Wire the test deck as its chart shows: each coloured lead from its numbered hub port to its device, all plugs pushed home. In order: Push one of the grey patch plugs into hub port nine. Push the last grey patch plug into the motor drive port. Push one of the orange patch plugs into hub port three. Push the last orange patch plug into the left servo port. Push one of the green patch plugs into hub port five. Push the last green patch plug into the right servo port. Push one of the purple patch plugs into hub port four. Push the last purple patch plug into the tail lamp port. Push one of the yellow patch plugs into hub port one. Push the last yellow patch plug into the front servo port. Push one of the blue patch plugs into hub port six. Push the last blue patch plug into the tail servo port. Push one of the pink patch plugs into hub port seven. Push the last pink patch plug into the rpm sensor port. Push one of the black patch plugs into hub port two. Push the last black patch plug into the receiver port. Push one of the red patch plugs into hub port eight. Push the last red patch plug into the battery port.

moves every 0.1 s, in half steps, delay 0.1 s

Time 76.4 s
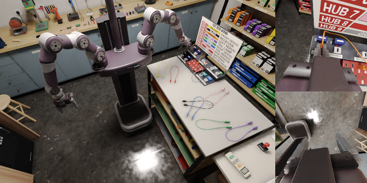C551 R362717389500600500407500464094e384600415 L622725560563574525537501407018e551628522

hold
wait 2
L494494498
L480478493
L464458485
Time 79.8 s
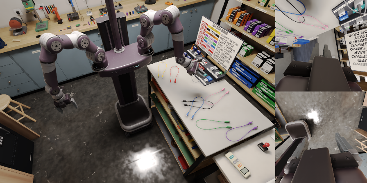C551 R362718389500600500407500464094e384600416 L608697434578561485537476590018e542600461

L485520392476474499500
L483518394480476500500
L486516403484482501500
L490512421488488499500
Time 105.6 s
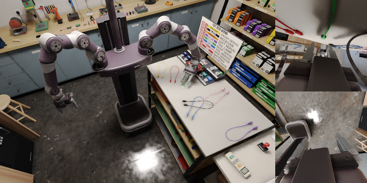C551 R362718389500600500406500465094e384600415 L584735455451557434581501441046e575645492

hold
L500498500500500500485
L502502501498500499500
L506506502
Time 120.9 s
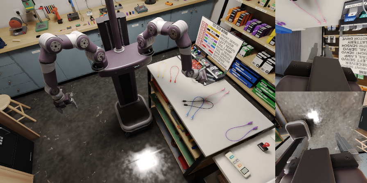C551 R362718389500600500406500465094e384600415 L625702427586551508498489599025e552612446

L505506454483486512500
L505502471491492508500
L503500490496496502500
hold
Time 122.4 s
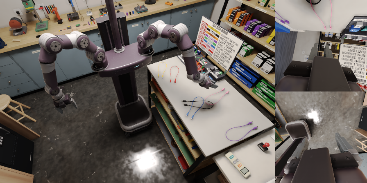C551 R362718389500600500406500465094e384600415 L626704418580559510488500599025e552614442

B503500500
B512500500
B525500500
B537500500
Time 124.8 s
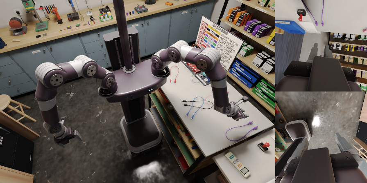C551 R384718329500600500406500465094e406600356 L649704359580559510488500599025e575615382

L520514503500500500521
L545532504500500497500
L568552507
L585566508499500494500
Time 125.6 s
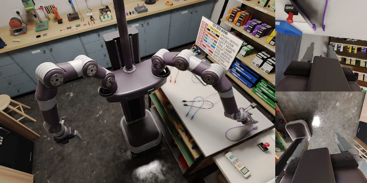C551 R385718329500600500406500465094e406600356 L675725361583554512486500599046e588640383

L523552503
L506538502
L499518502
hold
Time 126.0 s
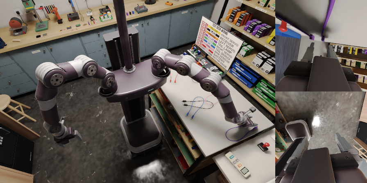C551 R385718329500600500406500465094e406600356 L679735362584553512486500599046e591655384

hold
hold
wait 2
L500498500
hold
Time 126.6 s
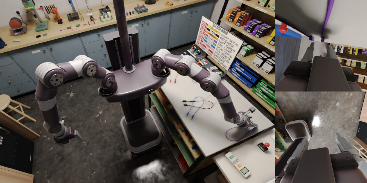C551 R385718329500600500406500465094e406600356 L679735362584553512486500599046e591656384

hold
hold
L499500502500502500481
L499504504
L498508506499502502500
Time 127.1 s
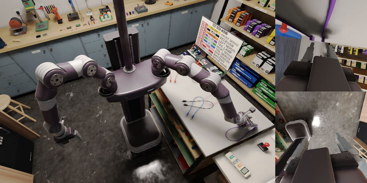C551 R385718329500600500406500465094e406600356 L679735361584553511487500599044e591656384

L499508504
L499508502
L499510502
L499510502
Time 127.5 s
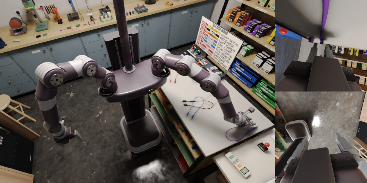C551 R385718329500600500406500465094e406600356 L679737362584553510487500599027e591658385

L499508502
L499510502
L499510502
L499510502
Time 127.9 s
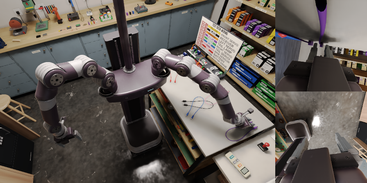C551 R385718329500600500406500465094e406600356 L679740362584553511487500599027e591660385

L499510502
L499498502
hold
hold
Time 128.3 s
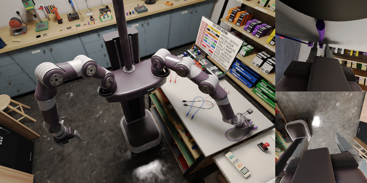C551 R384718329500600500406500465094e406600356 L679741362584553511487500599027e591662385

hold
hold
hold
L500498503500500500473
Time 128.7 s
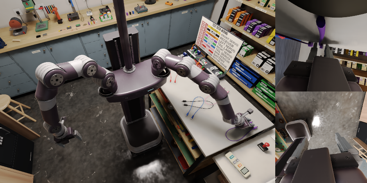C551 R385718329500600500406500465094e406600356 L679741362584553510488500599027e591661385

hold
hold
hold
hold
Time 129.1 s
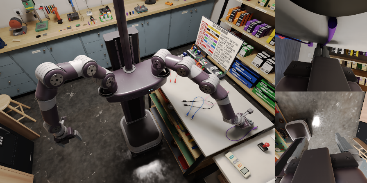C551 R385718329500600500406500465094e406600356 L679741362584553510488500599008e591661385

hold
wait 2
L499490502
L500468500503500500500
L500438500506500502500
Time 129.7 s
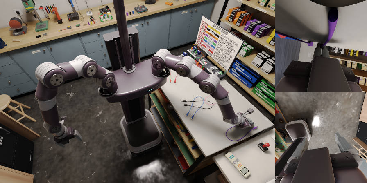C551 R385718329500600500406500465094e406600356 L679739362584553511488500599008e591660385

L492406497509502505500
L484386495515502507500
L476380492521502509500
L472384491524502511500
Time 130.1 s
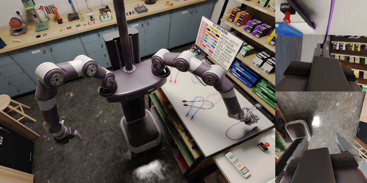C551 R385718329500600500406500465094e406600356 L677719361583555513490491599008e590643383

L469386488527504514500
L469388488529506515500
L468390486531506516500
L470394487531506516500
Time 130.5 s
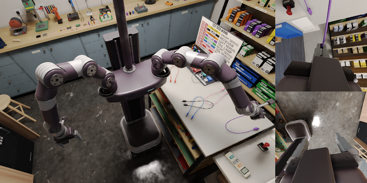C551 R385718329500600500406500465094e406600356 L670695358578559521496471596008e584623382

L473394486529508518500
L476394489530510520500
L480396490530512520500
L483398492530514520500
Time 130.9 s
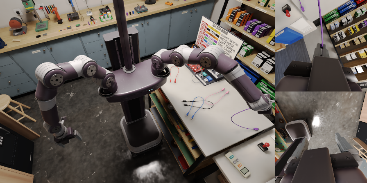C551 R384718329500600500406500465094e406600356 L664672355572563529508451587008e578612382

L490396493529514522500
L494398495527516524500
L488400506529518525500
L477404523529522525500
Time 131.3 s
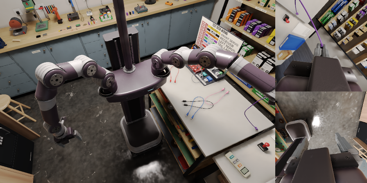C551 R384718329500600500406500465094e406600356 L662651353565568535527437573008e577610382

L457418543529524528500
L441432560528526529500
L428450573527528531500
L422464579526530532500
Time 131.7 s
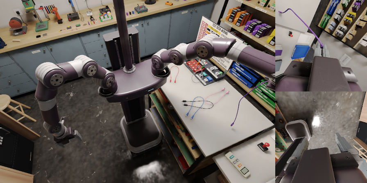C551 R385718329500600500406500465094e406600356 L652635362558572538552431551008e572600387

L419478579524532531500
L428486571521530529500
L459494544513516520500
L488498516
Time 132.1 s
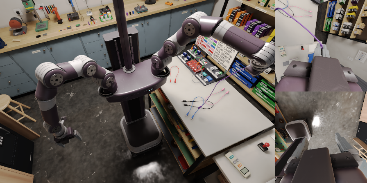C551 R384718329500600500406500465094e406600356 L636631377552577538573437526008e559583402

hold
L502500501500500500500
L500498503
hold
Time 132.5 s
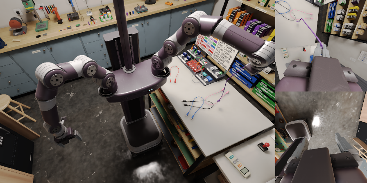C551 R385718329500600500406500465094e406600355 L636631377550577539575439525008e559582403

L493496510502502501500
L466496537507516510500
L437496568514532521500
L418496586516540528500
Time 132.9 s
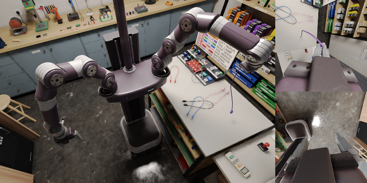C551 R385718329500600500406500465094e406600356 L631631382550578537579441517008e556580406

L413496587518540529500
L417500585518538526500
L418508586518538526500
L420512587516540525500
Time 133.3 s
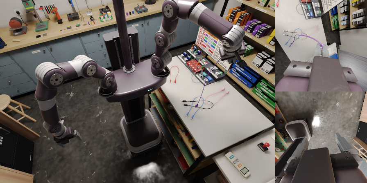C551 R384718329500600500406500465094e406600356 L613631400546582533589457484008e539572423

L420516587514538521500
L424528588514538518500
L432544589514538518500
L459566579513536515500
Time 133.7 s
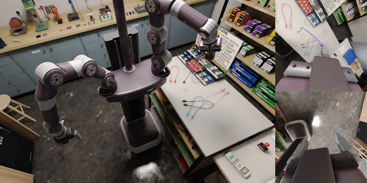C551 R384718329500600500406500465094e406600355 L596637418544585529584472454008e520572440

L489584570511534511500
L516590565511532509500
L533588568512530507500
L540582576511530506500
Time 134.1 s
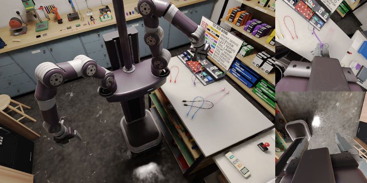C551 R384718329500600500406500465094e406600356 L594655433544586525571484432008e512573440

L539576583510528503500
L542570590510526500500
L543566591511524499500
L543564591511522499500
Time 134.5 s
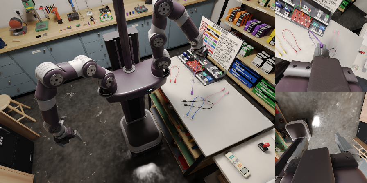C551 R384718329500600500406500465094e406600355 L603671451546586522556491418008e527572432

L543562591508520499500
L543560591508518499500
L543562591508516499500
L544564590510514497500
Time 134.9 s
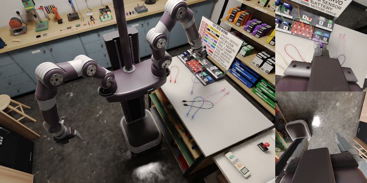C551 R384718329500600500406500465094e406600355 L612685471549585520543496410008e544581439

L544568590508512496500e556570558
Re500500500 L544572587507508498500e560572564
L545578585
L540586579
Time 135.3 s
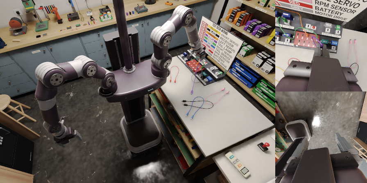C551 R384718329500600500406500465094e406600355 L622701490551584519535500406008e557595452

L533590568501498498500
L525588552
L519580537
L511558521
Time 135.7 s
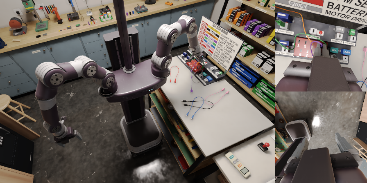C551 R385717329500600500406500465094e406600355 L628720503551584519535499406008e567614464

L506540512
L501520506
hold
hold
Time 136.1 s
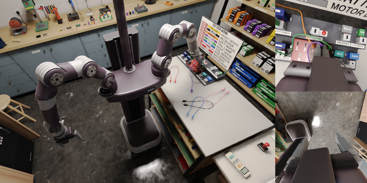C551 R384717329500600500406500465094e406600355 L629728505552583520536500407008e569624467

hold
hold
hold
L501500498
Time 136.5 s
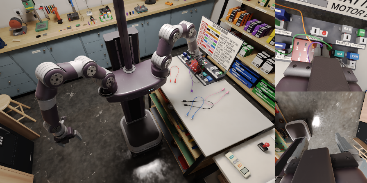C551 R384718329500600500406500465094e406600355 L629728505552583520536500407008e569624467

hold
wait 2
L500502497
L495508494500500503500
L495514494
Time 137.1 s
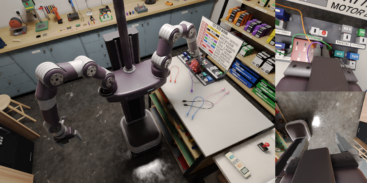C551 R384718329500600500406500465094e406600355 L629728505552583520536500407008e569624467

L497520498
L498522499
L498522499
L498520499499500502500
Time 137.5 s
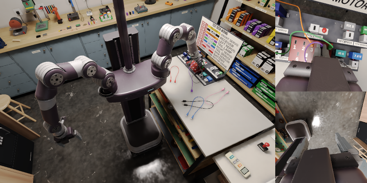C551 R384718329500600500406500465094e406600355 L629732504551583520536500407008e569627466

L498518499
L498518499
L498520499
L498516499
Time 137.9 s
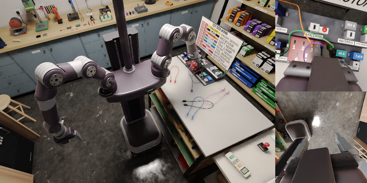C551 R384718329500600500406500465094e406600355 L629733504551584520536500407008e569629467

L498516499
L498518499
L498520499
L498522499
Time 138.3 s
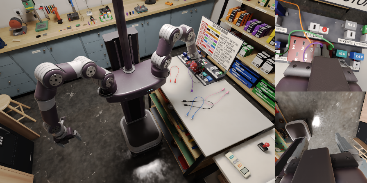C551 R384718329500600500406500465094e406600355 L629733504552583520536500407008e569630466

hold
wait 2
L498514499
L500500500
L500496500
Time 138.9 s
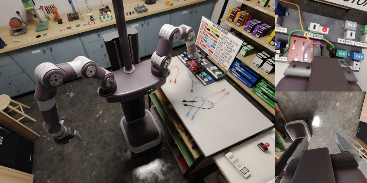C551 R384718329500600500406500465094e407600355 L629733504552583520536500407008e569630466

hold
L500498500
hold
hold
